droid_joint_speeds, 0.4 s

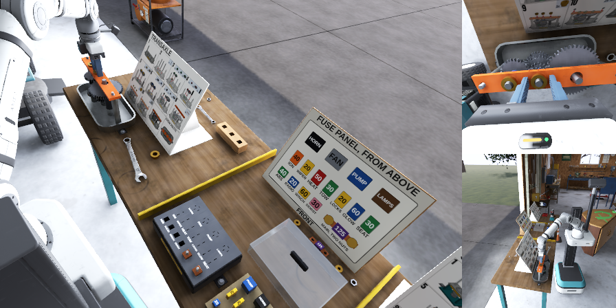R joints 43 53 60 1 67 -124, 569 -476 164, 1 1 -100, -99 17 -1, 41. Torso joints 578. Base. Camera -419 -83 774, 42 -56 -71, -71 -69 13

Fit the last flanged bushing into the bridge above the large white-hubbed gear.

[0.05, -0.18, 0.17, 0.00, 0.01, 0.00, 0.59, 0.000, 0.000, 0.000, 0.000]
